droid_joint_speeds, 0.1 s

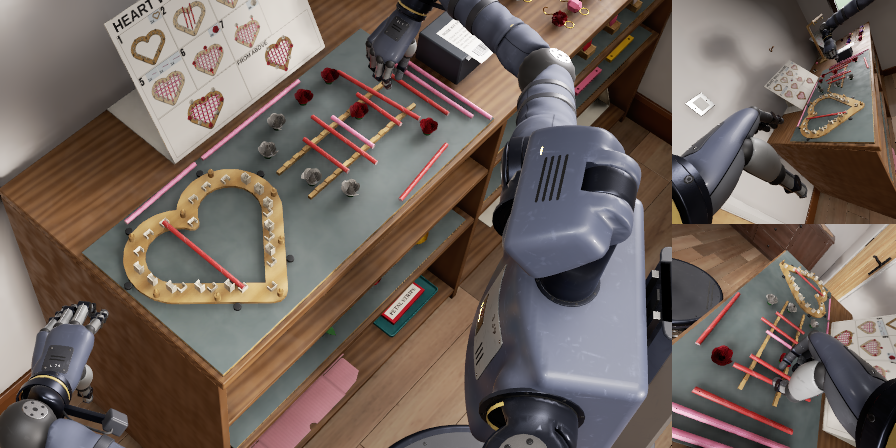R joints -19 65 36 58 97 -96 -98, 296 -665 92, -3 -3 -100, 56 83 -4, 6, tips 15 31 124, 16 61 126, 6 44 74, -10 40 66, -22 39 60. L joints 71 18 -46 45 108 -81 -70, 660 70 247, -3 -40 -91, -5 91 -40, 96, tips 15 12 123, 21 -106 124, 4 -106 125, -13 -107 122, -28 -104 102. Torso joints 709. Camera 296 711 1621, 3 -56 -83, -99 -14 5

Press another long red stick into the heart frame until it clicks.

[-0.01, -0.01, 0.02, 0.00, 0.00, 0.00, -0.01, 0.94, 0.000, 0.000, 0.000, 0.000, 0.000, 0.000, 0.000, 0.000, 0.000, 0.000, 0.000, 0.000, 0.000, 0.000, 0.000, 0.00, 0.01, 0.00, 0.01, 0.00, 0.00, 0.01, 0.00, 0.000, 0.000, 0.000, 0.000, 0.000, 0.000, 0.000, 0.000, 0.000, 0.000, 0.000, 0.000, 0.000, 0.000, 0.000, 0.000]
